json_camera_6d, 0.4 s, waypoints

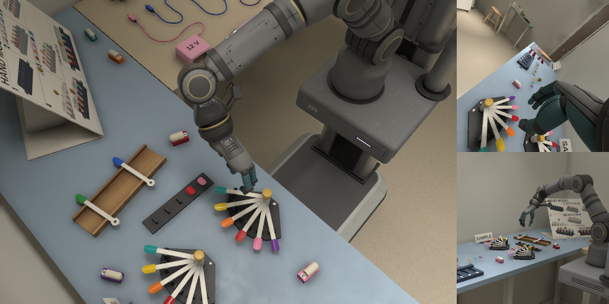R 23 51 846, 3 56 83, 57 67 -48, 31, tips 12 18 104, 18 61 105, 3 61 105. Base. Camera 1717, 1 -54 -84
{"arm": {"position": [0.023, 0.051, 0.846], "rotation": [0.819, -0.490, 0.300, 0.573, 0.666, -0.477], "gripper": 0.031, "thumb": [0.012, 0.018, 0.104], "index": [0.018, 0.061, 0.105], "middle": [0.003, 0.061, 0.105]}, "base": [0.000, 0.000, 0.000]}

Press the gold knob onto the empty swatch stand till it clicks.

{"done": true}
